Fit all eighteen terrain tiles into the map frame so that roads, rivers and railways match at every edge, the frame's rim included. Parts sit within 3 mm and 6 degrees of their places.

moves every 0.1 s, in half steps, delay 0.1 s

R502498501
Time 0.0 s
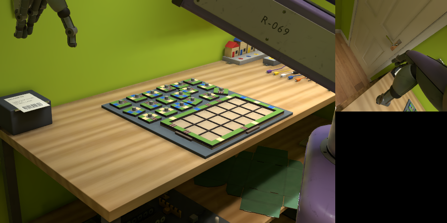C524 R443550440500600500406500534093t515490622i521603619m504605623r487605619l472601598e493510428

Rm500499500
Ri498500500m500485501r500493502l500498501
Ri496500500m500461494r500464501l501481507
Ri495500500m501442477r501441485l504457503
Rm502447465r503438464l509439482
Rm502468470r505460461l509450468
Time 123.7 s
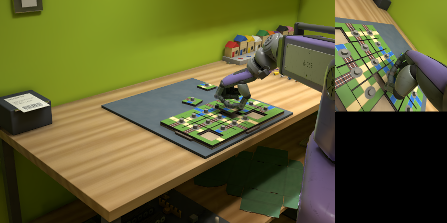C524 R551625536500600501407499537000t518535604i519558604m507534579r491529571l483531563e581571504

hold
hold
hold
R499502498
R499506496
R499510498
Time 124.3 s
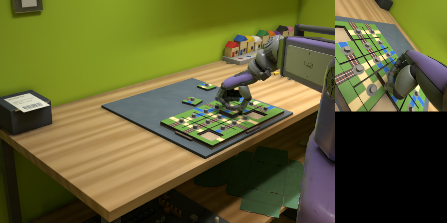C524 R551626536500600500407500537000t518535604i519558604m507534579r491529571l483531563e581572505

R501512498
R500512500
R500512500
hold
hold
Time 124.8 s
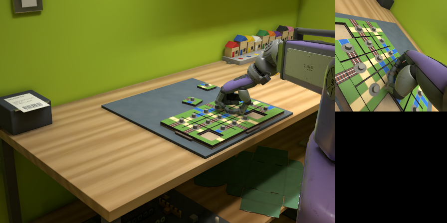C524 R551628536499600500407499537000t518535604i519558604m507534579r491529571l483531563e581574505

R501502498l501500500
R501500498t500501500i500499500r500500499l501500500
R499498498t500499500i500501500r500500501l500500501
Rr500500501l500500501
R500492500t500498500i500501500r499500500
R500486500i500501500r500500499
R500478500t500496501i499503500
R495474503500502500500t500494500i499507501m500501502r500501501l500501502
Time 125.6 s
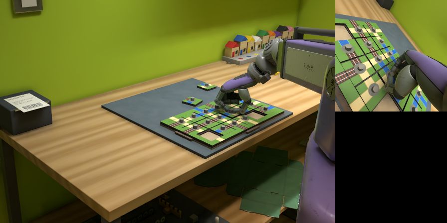C524 R551627536500600500407500537000t518533604i519560604m507534579r491529572l482531564e581572505

R483478514500512500500t500494501i499507501m500501503r500501503
R469486527500522500500t500497500l500501502
R449492548501538498500t500499499m499501503r500501503l500501502
R433496566501552498500m499501503r500501503l500501502
R422500575502560501500l500501505
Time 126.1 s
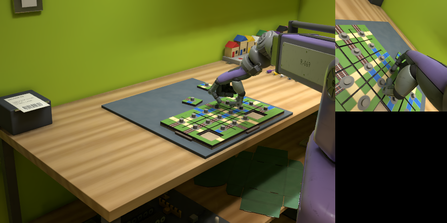C524 R544623543500600499416501555009t518528604i518567605m506535583r491531576l482532566e570569508

R420504577502560501500m500501502
R424508570502556501500m500500502r500500501
R435510558502548501500
R457512540504534501500m500500502
R475510522504520501500
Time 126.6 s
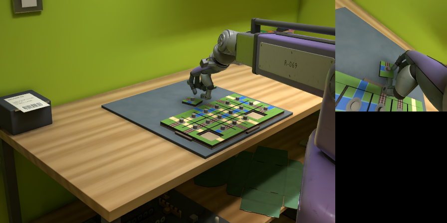C524 R527624559500600499447501585009t518528604i518568605m506536586r491531578l482532570e553571515

hold
R498500501
hold
hold
R501508498498500499500t500503500i500497499
R501516496t500505500i501495499
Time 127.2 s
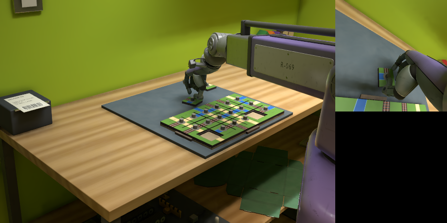C524 R524626562500600500455500589009t518528604i518568605m506536587r491531578l482532570e548573516

R502518499
R502514499501500498500i501496499
R501508498t500502500i500496499
R499504498i500496499
Rt500502500i500496500
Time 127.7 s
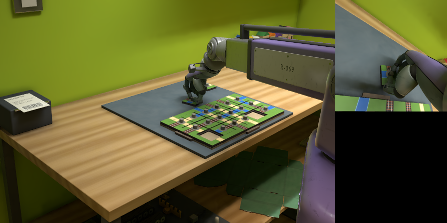C524 R524630562501600500455501589001t518533604i519561604m506536587r491531578l482532570e548575516

Rt500503500i501496500
Rt500504500i500501501
R501498498t500501500i500499500
R501492498t500501499i500498499m500499498r500499497l501500498
R500484500m500498496r500499496l501499497
R502472501t500502498i500496498m500498496l501499496
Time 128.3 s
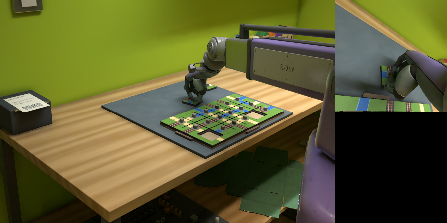C524 R524628562501600500455501589000t518535604i519559604m506535585r492531577l482532569e548574516

R505466497500504500500t500502499m500498496r500499496l501499496
R515466492500516500500m500499496r500499496
R528472483500532500500r500499496
R548484470500554500500
R564492460500572500500m500500498r500500497
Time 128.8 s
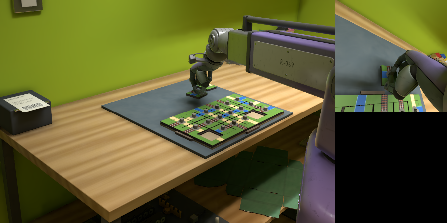C524 R530622559500600499474501597000t518536604i519559604m506534580r492530572l483531564e549568510

R575496455500584500500
R580498452500588500500
R580500452501590498500
R580500452501590498500
R580500452501590498500
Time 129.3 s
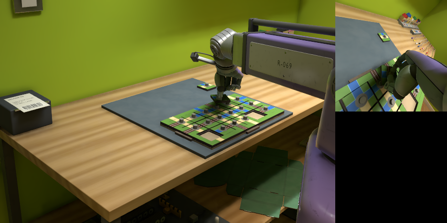C524 R549621547499600500547501588000t518536604i519559604m506534579r492530571l483531564e549568498

R580500452499590498500
R578502454499588498500
R575506457499584498500
R560514465499568498500
R543518475497548497500
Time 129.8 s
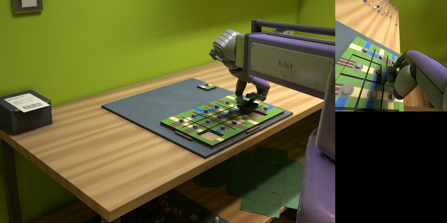C524 R567623537499600501593500536000t518536604i519559604m506534579r492530571l483531564e552569499

R523516486496526499500
R510512495498512499500
R502508499
hold
hold
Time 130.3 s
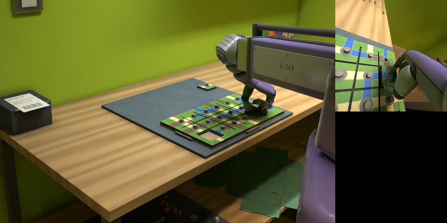C524 R570625535500600500597500524000t518536604i519559604m506534579r492530571l483531564e553571501

hold
R498502499
R496504499
R499510498
R501514498
R500514500
R500512500
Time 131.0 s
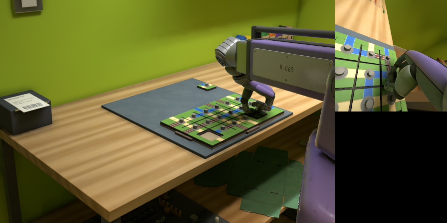C524 R570628535500600500597500524000t518536604i519559604m506534579r492530571l483531564e553573501

hold
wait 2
R500500500i500499500r500500499l501500500
R500498500t500500501i500500501r500500499l499500500
Rt500499500i500501500r499500500l500500501
R500498500r499500500l500500501
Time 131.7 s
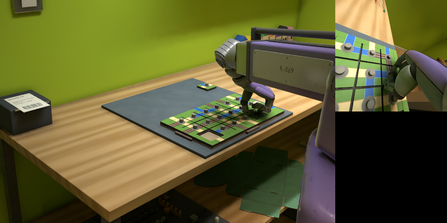C524 R570628535500600500597500524000t518535605i519559604m506534579r492530571l482531564e553574501

R500492500t500498499i500501499r500500501l501500500
R500486500t500498500i500501500r501500500
R500478500500498500500t500494501i499505501m500500501l501500500
R497474503500496500500t500492502i499508502m500501503r500501503l500501502
R490478520500488500500t500495501i499507501m500501505l500501504
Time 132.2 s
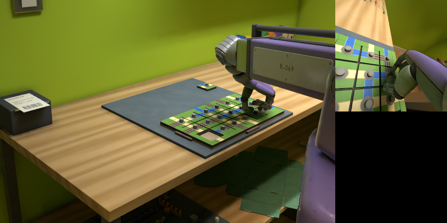C524 R570625535500600500597500525002t518531605i518562604m506534579r492530572l483531564e553572501

R478486541500476500500t500498499m500501505l500502504
R464492573500460500500m500501504r499501503l500500504
R451496598500446500500m500501503l500501504
R444500613502436501500m500501502r500500502
R440500620502430501500m500501502r500500501
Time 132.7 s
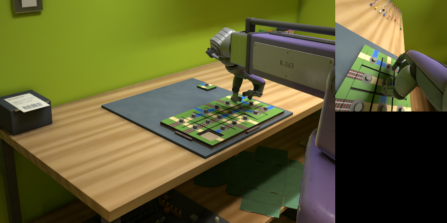C524 R560623554500600499581501559009t518527604i518568605m507535586r491531578l482532570e549569512

R441500618502432501500
R440500620502432501500
R440500620503432503500
R441502618503432503500
R447506605503438503500
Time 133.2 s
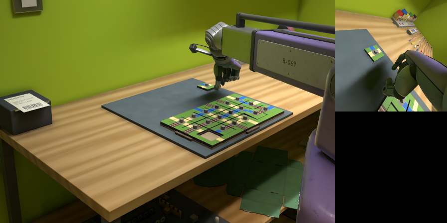C524 R547623582500600499539501592010t518527604i518568605m507536587r491531578l482532570e547570529

R455510591502448501500
R470510562502464501500
R484508533501480502500
R493504510
hold
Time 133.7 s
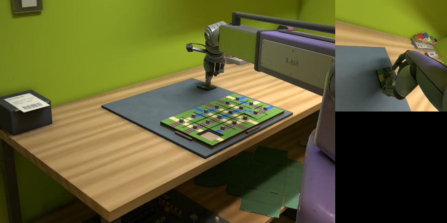C524 R539626599500600499507501600010t518527604i518568605m507536587r491531578l482532570e547572547

R501500498502500501500
R501498498
hold
R501502498t500504500i500497500
R501512496t500505500i501495500
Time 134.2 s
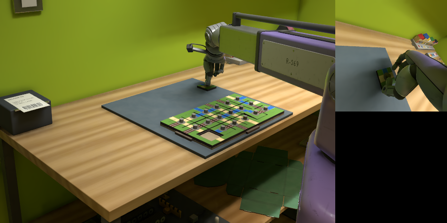C524 R539626599500600500507500600010t518527604i518568605m507536587r491531578l482532570e548573547

R501518496
R501516496i501495499
R501510498i500495499
R501506498t500501500i500495499
Rt499502500i500495499
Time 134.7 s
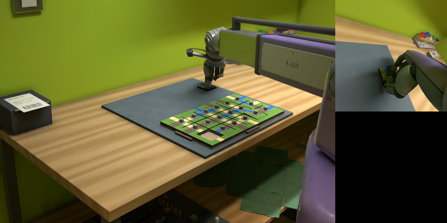C524 R539630599500600500507500600000t518533604i519560604m507536587r491531578l482532570e548576547

Rt500503500i500498500
Rt500504500i500501500
Rt500500499i500499500
R501494498t500501499i500497499m500499497r500499497l501500498
R500488500m500498496r500499496l501499497
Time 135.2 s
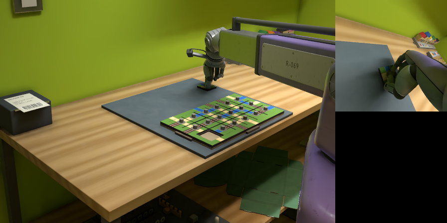C524 R539630598500600500507500600000t517534604i519559604m507536586r491531578l482532570e548576546

R501478498m500498496l501499496
R499468498t500502499i500497498m500498496r500499496l501499496
R498464485500506500500m500499496r500499496
R497468466500514500500r500499496
R498476435500526500500m500500497r500500496
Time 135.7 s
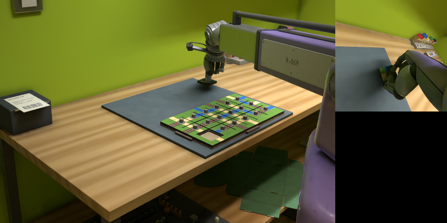C524 R539623596500600500511500599000t518535604i519558604m507534580r492530573l483531564e547570543

R496486405500542500500
R493494381500552500500
R491498373498556499500
R492500371498558499500
R492500369499558498500
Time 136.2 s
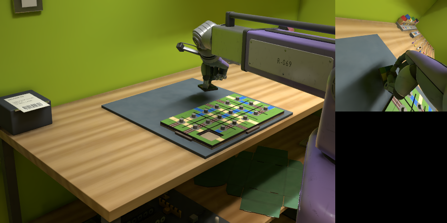C524 R537621571499600500547500588000t518535604i519558604m507534578r492530571l483531564e539568524

R493498367499558498500
R492498369498558499500
R492500369498558499500
R492500369498558499500
R492500369496560499500
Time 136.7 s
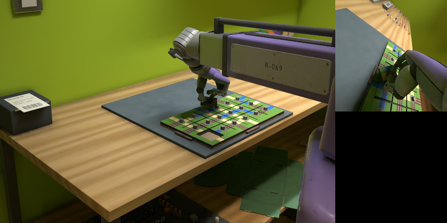C524 R535621538500600501584499555000t518535604i519558604m507534578r492530571l483531564e528568500

R492500369496560501500
R492502371496558501500
R491504373496556499500
R494508390496550499500
R495516415496538499500
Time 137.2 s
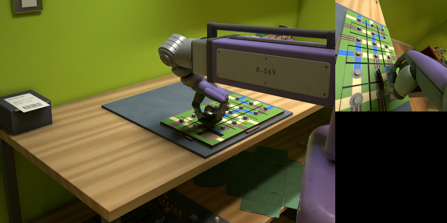C524 R533622504500600501600500504000t518535604i519558604m507534578r492530571l483531564e521568479

R497518447498524501500
R498516477498512501500
R500510492
hold
R500500500
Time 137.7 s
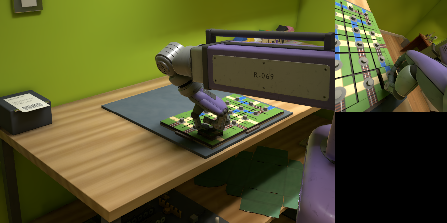C524 R532625497500600500600500493000t518535604i519558604m507534578r492530571l483531564e521571476

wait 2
R500502500
R499506502
R501512502
R502516501
R500516500
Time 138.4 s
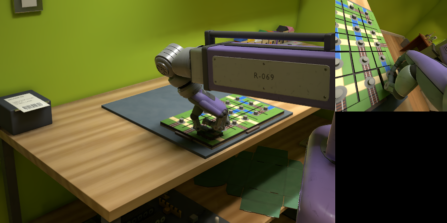C524 R532627497500600500600500493000t518535604i519558604m507534578r492530571l483531564e521573477

R500512500
R500508500
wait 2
R500502500i500498500r500500499
R500500500t500500501i500500501r500500501l500500501
Rt500499500i500501500r499500500l499500500
R500498500r500500499l501500500
R500488500t500498500i500501500r500500499l501500500
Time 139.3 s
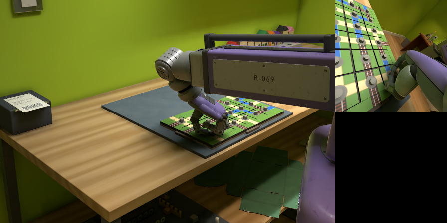C524 R532629497500600500600500493000t517535604i519559604m507534578r492530572l482531564e521574477

R502472501t500498500i500501500l501500500
R502450501t500494501i499505501m500500501
R500432500t500492500i499509501m500501503r500501503l500500502
R499416502500496500500t499490500i498511501
R499408504500490500500t499490502i498512501m500501503r500500504l500501502
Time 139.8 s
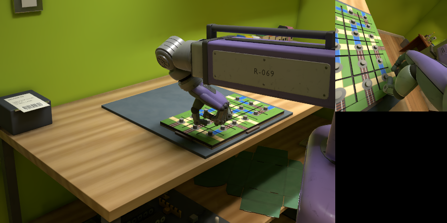C524 R532619497500600500600500493005t518529604i518564604m507534579r492530572l482531564e521566477

R495404511500478500500t498489503i498511501m500501503r500501503l500501502
R489410516500466500500t498488506i498511506m500501503r500500503l500501505
R486420521501458498500t498490507i498510509m499501504l500501505
R486436519501458498500t499494505i499507507
R490458514500468500500t500497503m500501503
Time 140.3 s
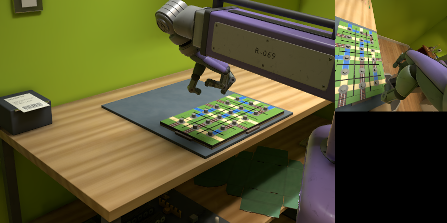C524 R530596501500600500598500518033t515512611i515583612m506536585r492531578l482532569e521546473

R495478509500482500500
R499492504502492501500
hold
hold
R500500500
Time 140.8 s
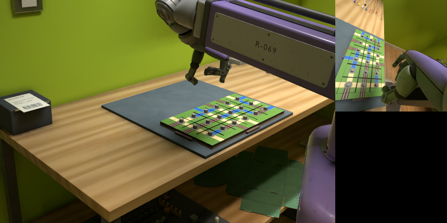C524 R529591502500600500595500530036t515510613i515585614m507536587r492531578l482532570e521544472

hold
hold
hold
hold
hold
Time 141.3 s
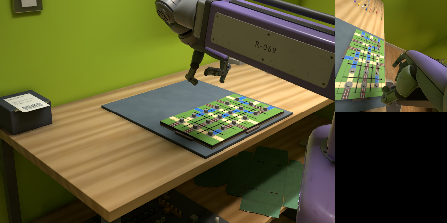C524 R529592502500600500595500530036t515510613i515585614m507536587r492531578l482532570e521544472

hold
hold
hold
hold
hold
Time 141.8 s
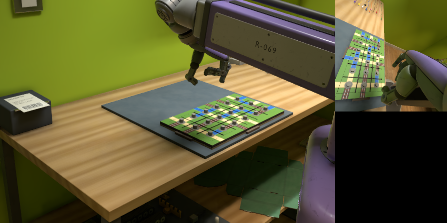C524 R529592502500600500595500530036t515510613i515585614m507536587r492531578l482532570e521544472

done
